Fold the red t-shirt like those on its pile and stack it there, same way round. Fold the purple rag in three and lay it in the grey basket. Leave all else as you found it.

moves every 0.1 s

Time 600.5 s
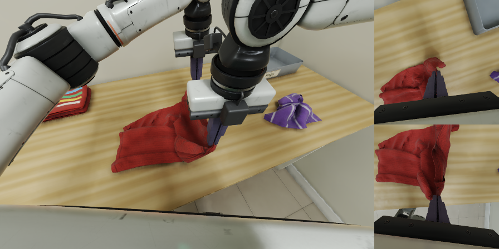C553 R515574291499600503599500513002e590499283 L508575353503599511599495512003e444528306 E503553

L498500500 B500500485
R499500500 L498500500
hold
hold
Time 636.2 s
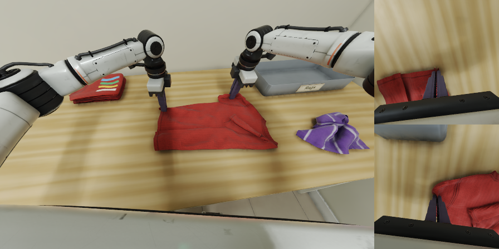C553 R554605371499599516510516402004e588526294 L473606352500600500504500600004e416544303 E503553

R501500502501501500500 L498500514
Re500497499 L498500509
hold
hold
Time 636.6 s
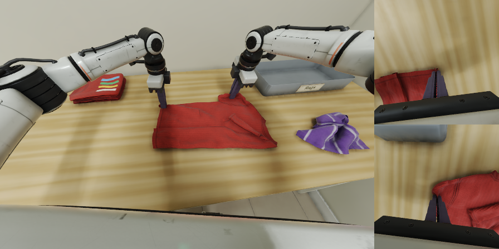C553 R554605372499599517509517402004e588526294 L473606356500600500504500600004e419543304 E503553

hold
R500500500
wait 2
L500503500
L500506500
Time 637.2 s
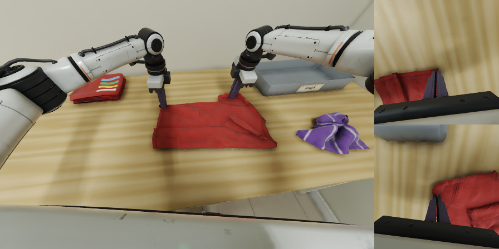C553 R554605372499599517509517402004e587526294 L473607356500600500504500600004e419543304 E503553

L500508500
L500507500500500500509
L500504502
L500503504500500500519
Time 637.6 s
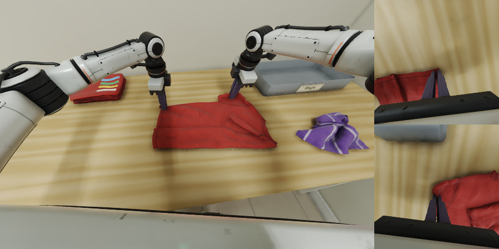C553 R554605372499599517509517402004e587526294 L473609356500600500504500600013e419544304 E503553

L500502505
L500502505500500500508
L500502506
L500501506500500500510
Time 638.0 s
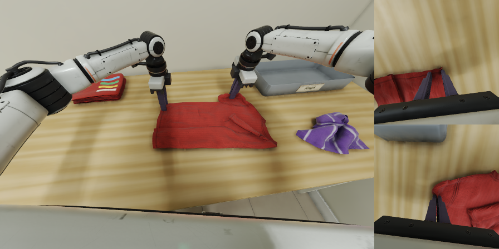C553 R554605372499599517509517402004e587526294 L473609358500600500505500600031e421544304 E503553

L500501506
L500501505500500500510
L500501506
L500501506500500500510
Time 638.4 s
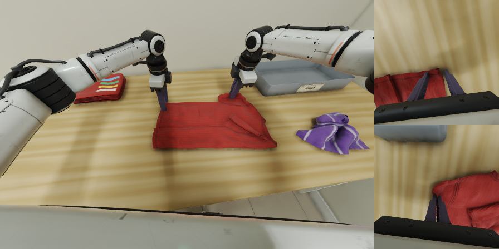C553 R554605372499599517509517402004e587526294 L473609361500600500505500600051e423544305 E503553

L500501506
L500501506501500500509
L500501507
L500501506
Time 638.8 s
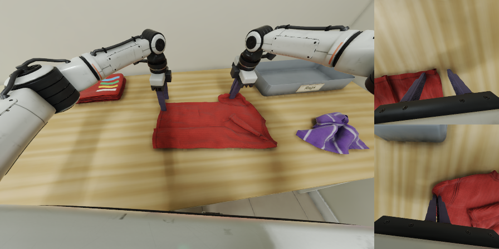C553 R554605372499599517509517402004e587526294 L473609363500600500505500600070e425543305 E503553

L500501504
hold
hold
hold
L500497501500499500494
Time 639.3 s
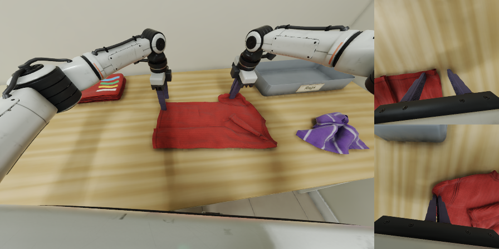C553 R554605372499599517509517402004e587526294 L473609364500600500505500600070e426543305 E503553

L500493501500499500479
L501494499
L500498496500500500466
L500500496
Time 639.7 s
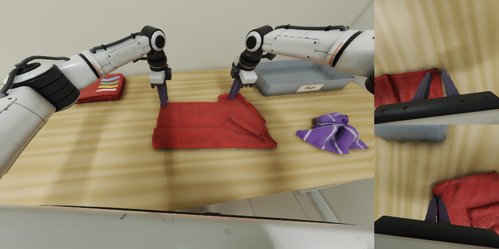C553 R554605372499599517509517402004e587526294 L473607363500600500504500600035e426543305 E503553

L500501496
L500503497
L500506499
L500506500
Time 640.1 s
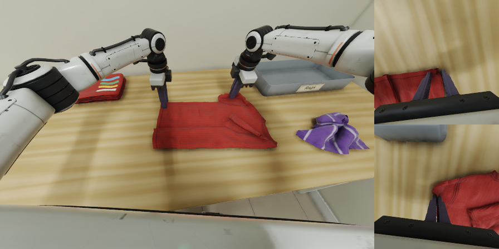C553 R554605372499599517509517402004e587526294 L473609362500600500504500600035e425543305 E503553

L500505500500500500493
L500503498
L500502497500500500486
L499502496
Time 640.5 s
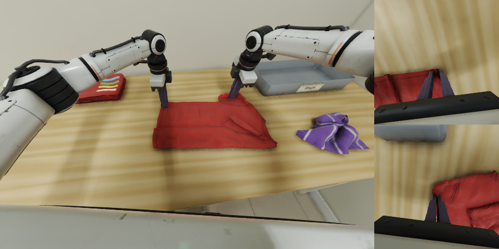C553 R554605372499599517509517402004e587526294 L473609361500600500504500600020e424544305 E503553

L499503496500500500492
L499502496
L500502497500500500494
L500502495500500500494
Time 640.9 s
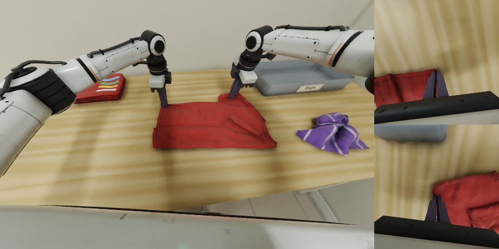C553 R554605372499599517509517402004e587526294 L473609360500600500504500600004e423544305 E503553

L499502495
L499502497
hold
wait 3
R500496500501500500500 L500500499501500500500
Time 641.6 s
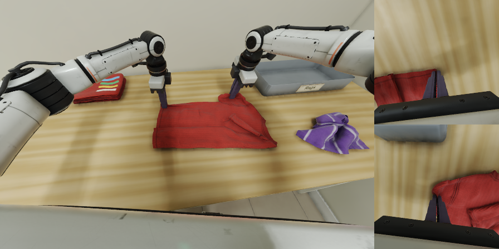C553 R554605372499599517509517402004e587526294 L473609359500600500504500600004e421545304 E503553

R500492499502500501500 L500497499503500500500
R500488498502501501500 L500495498503500500500
R500487496502501500500 L500493498503499500500
R500487494502501500500 L500492498503499500500
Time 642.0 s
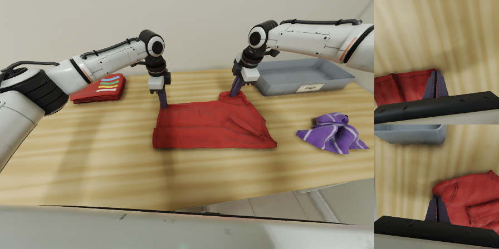C553 R554601371499598520509520402004e590523292 L473607358500600504503496600004e418544303 E503553

R501487492502501500500 L500491497503500500500
R501485490502500500500 L500491495504500500500
R500485487502500500500 L499491494504499500500e489495497
R500486483502501500500 L500492493503499500500e490494497
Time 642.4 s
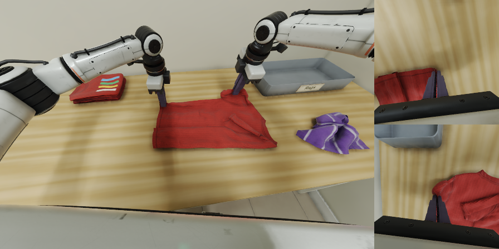C553 R554594366499597523508523403004e596518288 L473603356500599510503490599004e414543302 E503553

R501488480e514485487 L500492491502500499500
R501489477501501501500e517487485 L500493489502500500500
R500490475502501501500e518490484 L499494489503499500500
R501493473 L500495488503500500500
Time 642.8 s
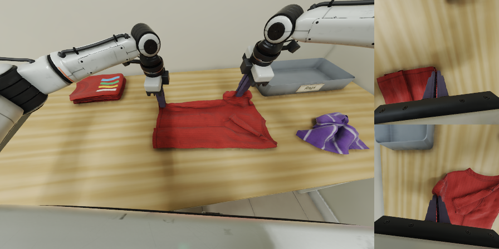C553 R555589356498596526506526404004e603513282 L473600352500599515502485599004e410541301 E503553

R501495471501500500500 L499496487503500500500
R500498471502500500500 L500498487503499500500
R501502471502501500500 L500500487503499500500
R501505473 L500501488503500500500
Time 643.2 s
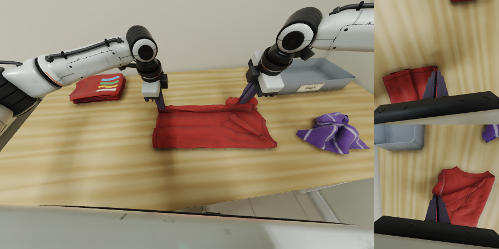C553 R555588344499596529506529405004e611511275 L473599346500598520501480598004e406541299 E503553

R501507474501501500500 L499503488503500500500
R500509476502501500500e511501489 L500505489502500500500
R500511479e510500490 L500506490502499500500
R501513482501500500500e507503493 L500506492503499500500
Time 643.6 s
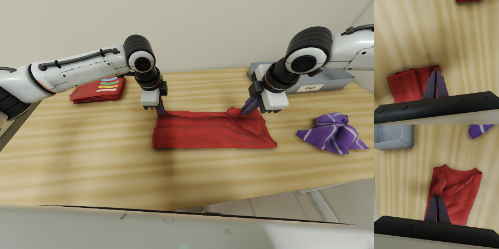C553 R555592333499595531505532405004e616512270 L472601341500597524500476597004e403543298 E503553

R501514485502501500500e507505494 L500507493503500500500
R500514488502501501500e505506496 L500507495503500500500
R500513491 L499507496503499500500
R500513494502500500500 L499507498503499500500
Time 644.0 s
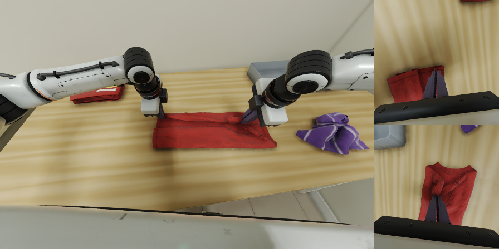C553 R555598327499594534504534406004e618514268 L472604339500596529500471596004e401544296 E503553

R500513496503501500500 L500507498503500500500
R500511497 L500506499503500500500
R500509499502501500500 L500505500503499500500
R500506500e503508500 L500503500502500500500
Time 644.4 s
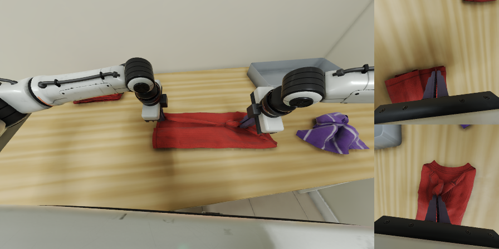C553 R555603326499593537502537407004e619517268 L472607338500594533499467594004e400546296 E503553

Re503506499 L500501499501500500500
hold
hold
R500500500500500500500
hold
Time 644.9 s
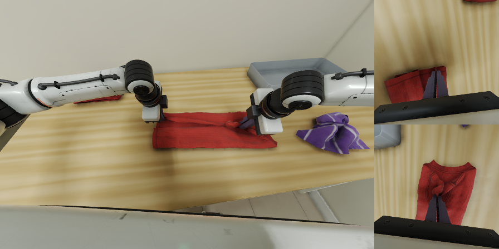C553 R555604326499593537502537407004e619518268 L472606338500594534499466594004e400546295 E503553

R500500499499500500510 L500500500499500500506
R501499499496500500508 L500500499497500500500
R501499498495500500520 L500499498496500500516
R500500497495500500500 L500499497496500500500
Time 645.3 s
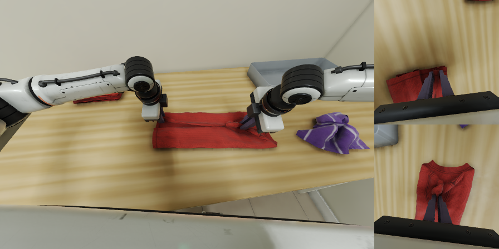C553 R555603325499595532502532405013e619518268 L472606337500595530499470595020e400546296 E503553

R500500496494500499500 L500500496495500500500
R500501495492500499500 L500501496493500500500
R500502494492500500500 L501501495492500500500
R500502492492500500500 L501501494493500500500
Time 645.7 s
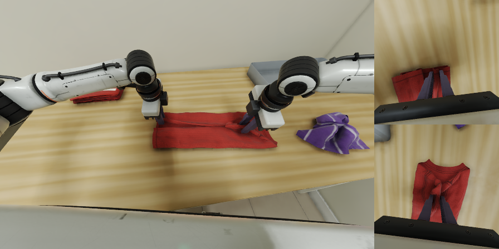C553 R555604323499598521502521402024e617517270 L472607335500598520499480598020e402545297 E503553

R500501490492500500500 L500501493493500500500
R500501490491500500500 L500501493492500500500
R500502489492500500500e495496504 L500501493492500500500
R500501489495500500500e498496501 L500500494493500500500
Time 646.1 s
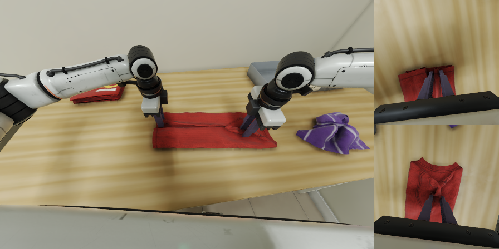C553 R555605318500600509502509400024e616517272 L472607332500600508499492600020e403546297 E503553

R500500487497500500500 L500499494494500499500
R500500485497500500500 L500499494493500499500
R500500485496500499500 L500498494494500500500
R500500485496500499500 L500495495
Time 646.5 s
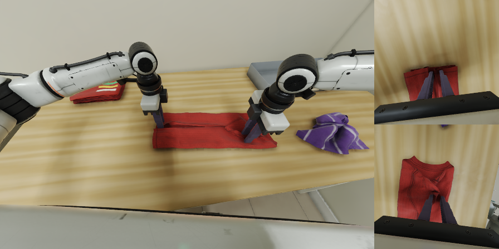C553 R555605312500600504503504400024e616517271 L472606330500600500499500600020e404546298 E503553

R500500486497500500500 L500491495
R501500488497500500500 L500489495
R501498490497500500500 L500487497
R500494493 L500486500
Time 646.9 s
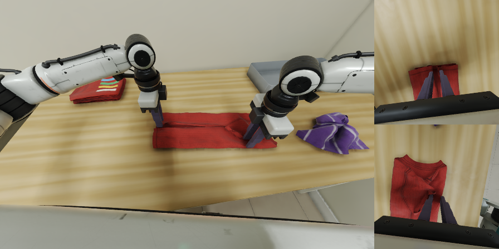C553 R555604307500600500503500400024e617517270 L472602328500600500499500600020e404544298 E503553

R500486495 L500485500
R500478496 L500483500e502489502
R500472496 L500482500e502489502
R500469497 L500481500e500488501
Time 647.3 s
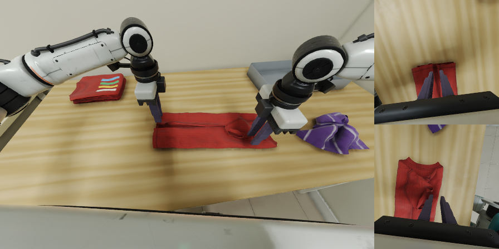C553 R555593305500600500503500400024e619513267 L472594328500600500499500600020e404540299 E503553

R500475499 L500484500e501492501
R500488500
R500498500
L500501500
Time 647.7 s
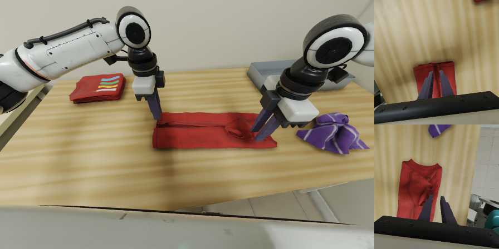C553 R555588305500600500503500400024e619511266 L472590328500600500499500600020e404538299 E503553

L500500500
R499499500500497500500 L502504497500500500523
R498498500500491500500 L505511492
R497498500500488500500 L506515490500500500540
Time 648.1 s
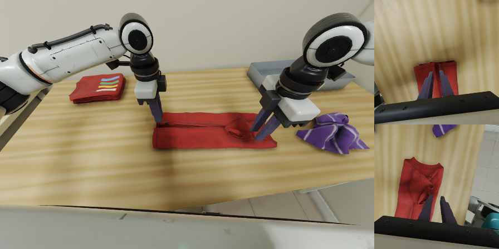C553 R555588305500600500511500401024e618511266 L474594326500600500499500600026e405539299 E503553

R496498500500487500500e497496502 L506515490500500500540
R496498500500487500503 L506515490500500500540
R496497500500486500500 L505515492500500500530
R497497500500486500504 L504514494500500500540
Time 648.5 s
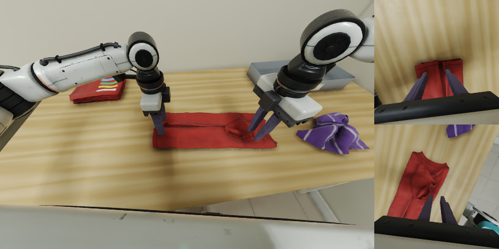C553 R553587305500600500532500405024e617510267 L476600322500600500499500600064e405542299 E503553

R497498500500487500500 L503513496500501500540
R497498500500487500500 L501512498500500500537
R497497500500487500500 L500513499
R496497500500487500500 L500512500500500500500
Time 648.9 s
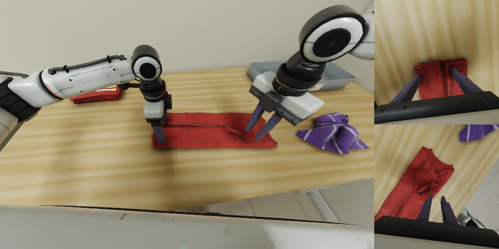C553 R552586305500600500550500413028e617510268 L476606321500600500499500600100e405545299 E503553

R496498500500487500500 L500510501
R497498500500487500500 L500508500
R497497500500487500503 L500505500
R497498500500490500500 L500503500
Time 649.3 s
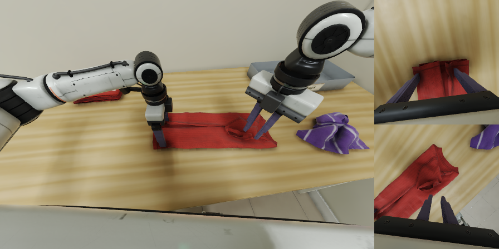C553 R550585305500600500566500425028e616511269 L477609321500600500499500600112e405547298 E503553

hold
hold
hold
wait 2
R498500500500495500500 L499502500
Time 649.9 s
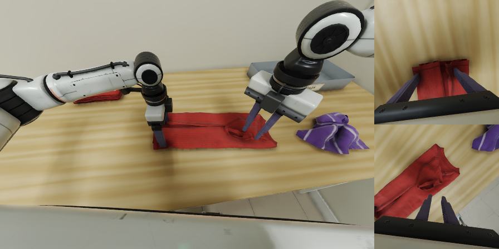C553 R550585305500600500568500427031e616511269 L476609321500600501499499600112e405547298 E503553

R496501500500490500500 L498502500499500500503
R495501499500488500500e497498503 L497502499
R495501499500488500500e497497502 L494502499500499500506
R495501500500489500500 L489502498
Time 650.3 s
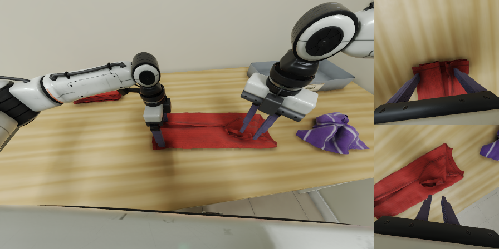C553 R548585304500600500580500440031e615510270 L475609321501600501499499600115e404547298 E503553

R495501500499489500500 L486502497499499500509
R496501500499489500500 L482502497
R496501499500489500500 L479502497499500501503
R495501499500489500500 L475502496499499501500
